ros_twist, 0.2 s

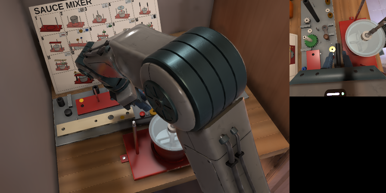R 501 15 993, -10 -49 -86, -98 21 0, 28. Camera 60 196 1599, 59 -24 -77, -42 -91 -4

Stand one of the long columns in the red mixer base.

twist: {linear: {x: 0.011, y: 0.061, z: -0.145}, angular: {x: -0.62, y: 0.15, z: -0.08}}
gripper: {position: 0.028}
